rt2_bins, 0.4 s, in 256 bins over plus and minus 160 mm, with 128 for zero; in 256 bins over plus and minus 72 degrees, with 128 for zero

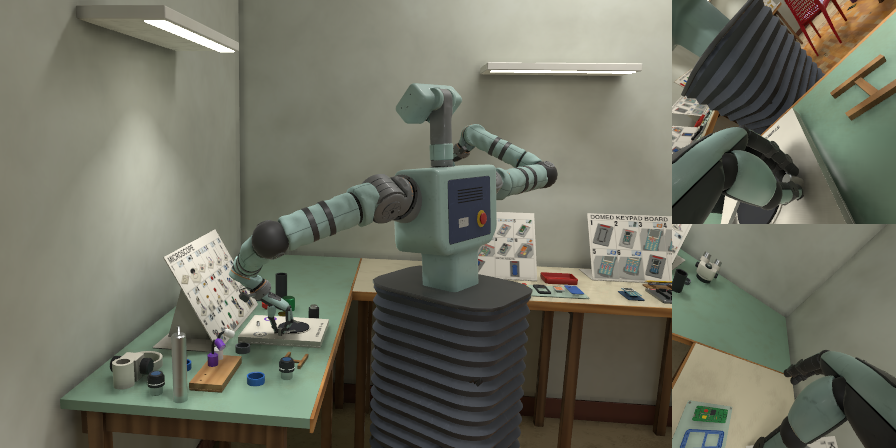R 303 -477 425, 0 0 -100, 100 6 0, 81, tips 13 -10 103, 18 89 104, 3 90 105. L 340 323 40, 3 -4 -100, 66 75 -1, 7, tips 12 -31 105, 20 -49 105, 5 -50 105. Base. Camera -829 1377 631, 66 -73 -17, -74 -67 2

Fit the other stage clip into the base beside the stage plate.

0 128 128 128 128 128 128 0 128 128 128 128 128 128 128 128 128 128 128 128 128 128 128 211 128 133 128 128 124 128 128 125 128 128 128 128
